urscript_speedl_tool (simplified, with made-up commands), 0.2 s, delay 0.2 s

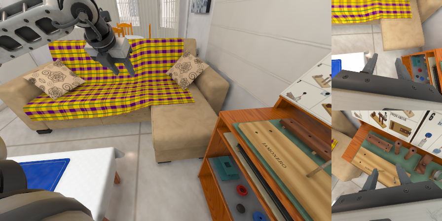R 459 165 129, 35 85 40, 75 0 -66, 50. L -148 164 425, 10 85 52, 98 0 -19, 50. Base. Camera 425, 0 62 78, 100 0 0

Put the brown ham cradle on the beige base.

right: speedl(in_tool([-0.003, 0.003, 0.000, 0.00, 0.00, 0.00]), a=5)
right: rq_move(140)
left: speedl(in_tool([0.000, 0.005, 0.003, 0.00, 0.00, 0.00]), a=5)
left: rq_move(139)
set_base([0.026, 0.000, -0.30])
